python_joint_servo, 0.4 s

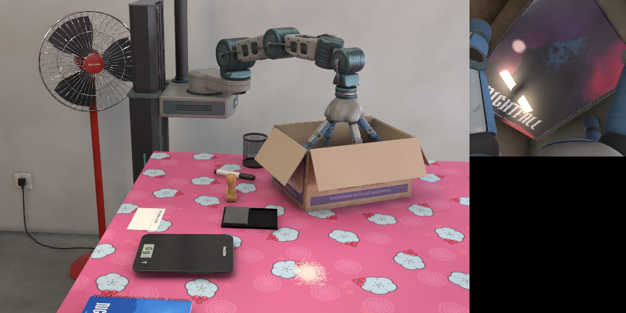R joints 44 8 67 32 -1 80 15, 516 -548 124, 1 -1 -100, 40 -92 1, 160, tips 0 -94 157, 124 0 138, 0 93 158, -124 0 138. Torso joints 573. Camera 296 -2091 658, -6 94 -34, 100 6 1
arm.servo_j([0.775, 0.137, 1.162, 0.567, -0.020, 1.400, 0.264])
arm.gripper.move(0.160)
arm.move_thumb(0.000, -0.094, 0.157)
arm.move_index(0.124, 0.000, 0.138)
arm.move_middle(0.000, 0.093, 0.158)
arm.move_ring(-0.124, 0.000, 0.138)
torso.move(0.573)

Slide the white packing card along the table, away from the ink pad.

arm.servo_j([0.738, 0.193, 0.918, 0.682, -0.048, 1.432, 0.273])
arm.move_index(0.124, 0.000, 0.139)
arm.move_middle(0.000, 0.094, 0.158)
